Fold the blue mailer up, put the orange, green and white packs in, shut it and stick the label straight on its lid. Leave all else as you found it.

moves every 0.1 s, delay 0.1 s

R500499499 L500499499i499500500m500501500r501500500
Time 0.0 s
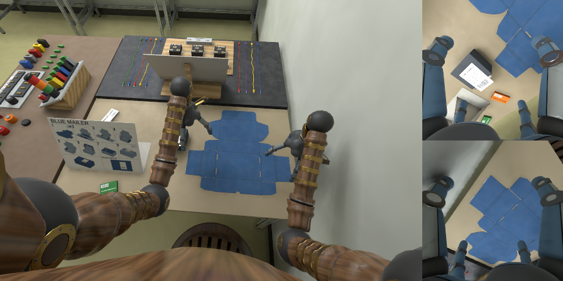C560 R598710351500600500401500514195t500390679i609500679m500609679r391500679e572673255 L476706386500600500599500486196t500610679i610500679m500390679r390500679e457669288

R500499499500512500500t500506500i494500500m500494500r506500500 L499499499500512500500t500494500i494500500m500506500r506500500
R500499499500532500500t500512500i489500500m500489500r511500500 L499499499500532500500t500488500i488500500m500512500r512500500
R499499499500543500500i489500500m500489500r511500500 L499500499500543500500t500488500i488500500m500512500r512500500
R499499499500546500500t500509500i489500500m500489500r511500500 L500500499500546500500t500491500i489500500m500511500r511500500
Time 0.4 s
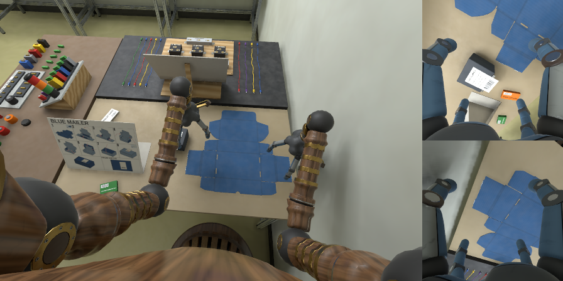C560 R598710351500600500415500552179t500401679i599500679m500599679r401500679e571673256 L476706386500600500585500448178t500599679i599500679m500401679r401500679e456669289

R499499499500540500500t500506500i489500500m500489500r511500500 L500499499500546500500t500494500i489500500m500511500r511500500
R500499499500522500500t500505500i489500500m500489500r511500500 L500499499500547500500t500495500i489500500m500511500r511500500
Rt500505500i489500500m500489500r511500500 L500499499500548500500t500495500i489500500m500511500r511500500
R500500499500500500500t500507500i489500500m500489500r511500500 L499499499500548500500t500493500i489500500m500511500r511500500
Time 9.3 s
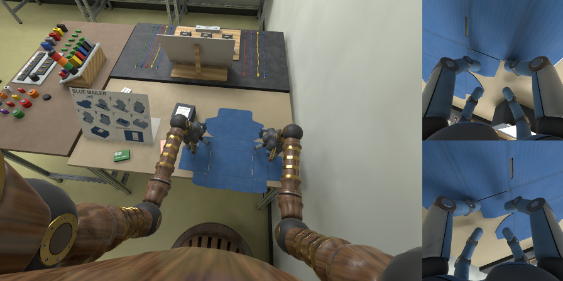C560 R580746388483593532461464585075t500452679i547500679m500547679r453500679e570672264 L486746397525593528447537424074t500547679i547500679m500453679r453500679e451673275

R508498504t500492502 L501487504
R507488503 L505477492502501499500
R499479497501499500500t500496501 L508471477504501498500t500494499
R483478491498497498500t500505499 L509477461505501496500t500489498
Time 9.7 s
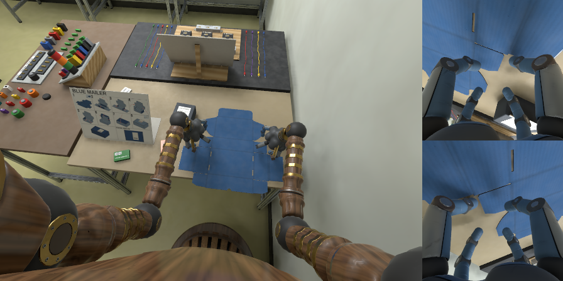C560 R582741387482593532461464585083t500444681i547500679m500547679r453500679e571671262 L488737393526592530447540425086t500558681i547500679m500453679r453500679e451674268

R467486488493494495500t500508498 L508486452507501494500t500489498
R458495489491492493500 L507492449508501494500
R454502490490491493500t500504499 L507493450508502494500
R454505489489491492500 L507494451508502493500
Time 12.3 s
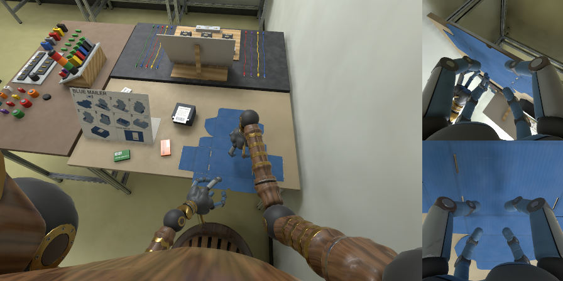C560 R545741377500600501436499577074t500453679i547500679m500547679r453500679e561669273 L510734321553557562463582456075t500548679i547500679m500453679r453500679e431653191

Le482503509
Le483502509
Le484501510
Le485501510
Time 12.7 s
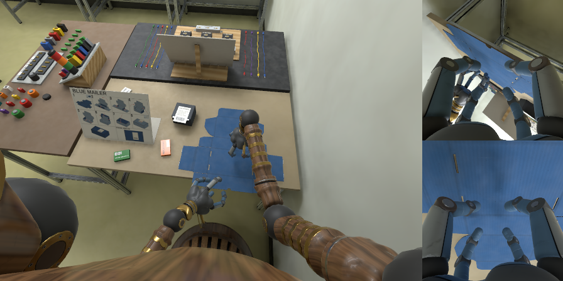C560 R545741377500600501436499577074t500453679i547500679m500547679r453500679e561669273 L510734321554557562463582456075t500548679i547500679m500453679r453500679e424654195

hold
Le494502505
hold
hold
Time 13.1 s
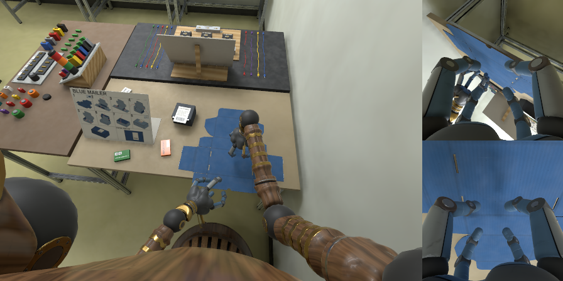C560 R545741377500600501436499577074t500453679i547500679m500547679r453500679e561669273 L510734321553557562463582456075t500548679i547500679m500453679r453500679e420654197

hold
R501513498499501500500 L500521502502501499500
R502526498 L500540507503501497500
R501525499500501500500 L501537516503501497500
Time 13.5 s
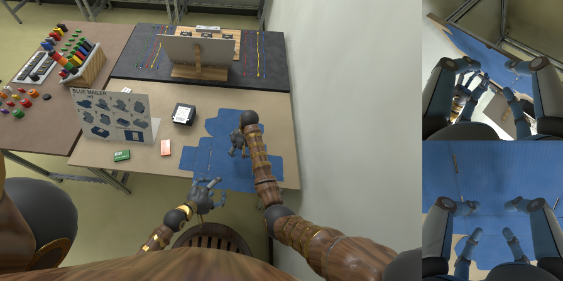C560 R545745377500600500437500577074t500453679i547500679m500547679r453500679e561668275 L510741322555556563464583458075t500547679i547500679m500453679r453500679e417657204

R500516499 L502522522
R500513498 L502504521501500500500
R501518497 L502491517
R501519497m500502501 L501482510
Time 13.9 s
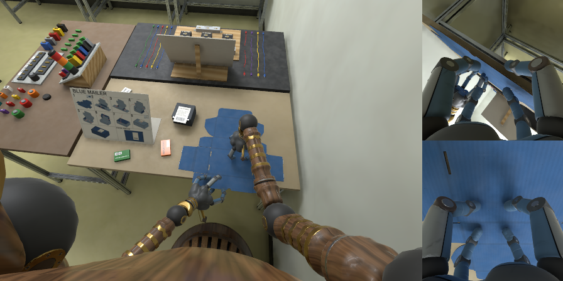C560 R546750378500600500437500578074t500452678i547499678m500545678r454499678e561668277 L511747332556552564466585461075t500547679i547500679m500453679r453500679e417662214

Rt500502500i498501500m500498500r503501500 L501476506
Rt500506498i492501498m500492498r508501498 L502473508t500499499
Rt500510497i486501496m500486496r514501496 L502472514t500496499
Rt500514496i482501495m500482495r519501494 L503472523t500493498
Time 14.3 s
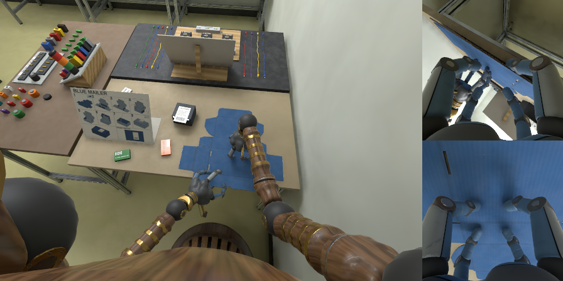C560 R546750379501600500437500578072t500452678i545499677m500544677r455499677e561668277 L511738335556553564465585460080t500553680i547500679m500453679r453500679e418661212

Rt500515496i482500494m500482494r518500494 L505475530t500491498
Rt500511498i491500497m500491497r509500497 L507482536500501500500t500490497
Rt500501502i501500502m500503502r498500502 L507491539499502501500t500490497
Rt500493505i509500505m500510505r490500504 L508501538497504503500t500491497
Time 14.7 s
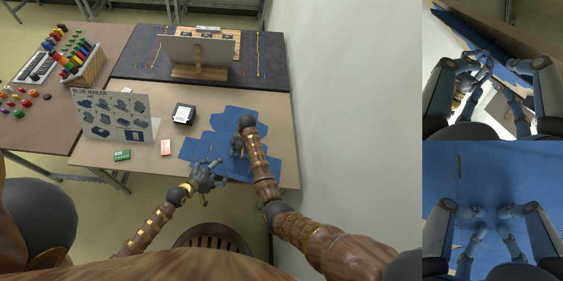C560 R546751378502600499437502578037t500469671i526500671m500525671r474500671e561667277 L512729348556554563464584460076t500549679i547500679m500453679r453500679e420665220

Rt500490506i513500506m501513506r488500505 L508509536496505504500
Rt500488506i514500506m501514506r486500505 L507514529497505504500t500497500
Rt500488506i515500506m501514506r487500505 L506514521498504503500
Rt500488506i514500505m500514505r488500505 L504510511499502502500t500502502
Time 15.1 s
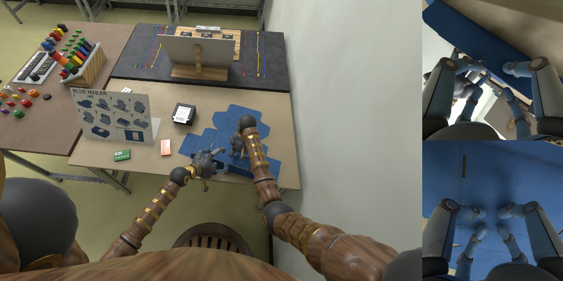C560 R546751378501600500437501578042t500468672i530500673m500530673r469500673e561668276 L515733361558560556457580458067t500540676i547500679m500453679r453500679e425670234

Rt500488506i514500505m500514505r488500505 Lt500505503
Rt500487506 Lt500508503
Ri513500505m500512505r488501505 Lt500509503
L499502503500501500500t500510503
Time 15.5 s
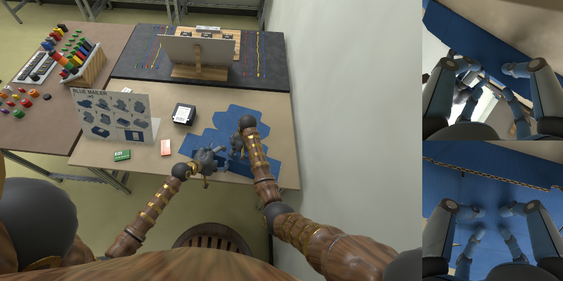C560 R546751379501600501437500578048t500467673i533500674m500534674r466499674e561668276 L515735362557561555456579457068t500541677i547500679m500453679r453500679e426670235

Rm500511505 L495498512501507499500t500509503
L490492521502512499500t500509503e501503520
L489489519501513499500
Rm500511504 L490488508500512500500
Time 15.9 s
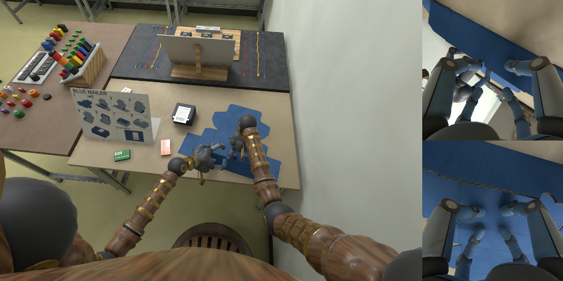C560 R546751379500600501437500578049t500466674i535500674m500535674r465499674e561668276 L512732367564560548452580463077t500550680i547500679m500453679r453500679e426671241

Rr489501504 L491491492500509502500t500501500
R501512494t500488505 L492494478498507505500
R501503494 L494501472497508507500t500499499
R500493493500500502500 L496506473496510509500
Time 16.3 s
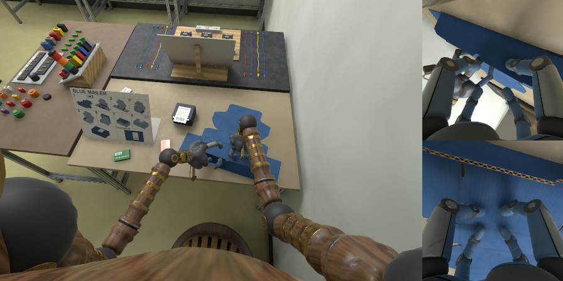C560 R546750378500600501437500578054t500464675i537500675m500537675r463500675e561668275 L508729362566565538444576467078t500551680i547500679m500453679r453500679e422670239

R496490489502503507500 L498511476496512510500t500498499
R491489484503507512500t500497501i504500501m500503501r497500501 L496513479496513510500
R489492481503509514500 L483506486495514509500t500498500
R489494481504509515500 L469499495494514508500t500498500
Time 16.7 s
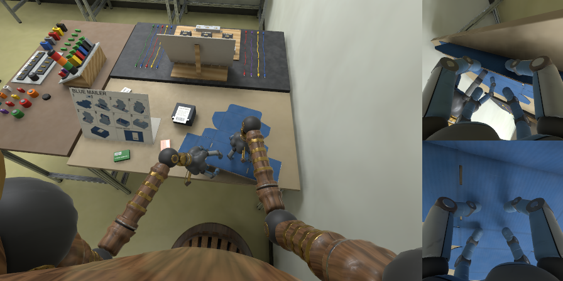C560 R542746372489599503443491582072t500454679i546500678m500546678r454500679e563671264 L506734351562576522429565474076t500549679i547500679m500453679r453500679e421670240

R489496481504508515500 L463498503493514507500
R489497482503508515500 L464502509493515506500
R492502487502506511500 L474508516493515505500e536509537
R496508492502503507500 L484513521494514504500e546508542
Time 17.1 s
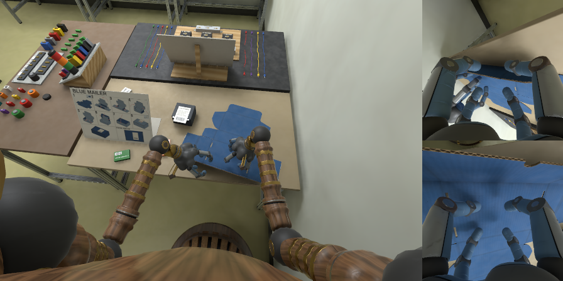C560 R537745365469595511458476587073t500453679i547500679m500546679r453500679e567674253 L490734353557582502419557485075t500547679i547500679m500453679r453500679e431673252

R499512495501502504500 L493511515496510503500e541504532
R500515497 L499505505e521501515
R499517498t500497501
R499516499501499501500t500495502r498497501
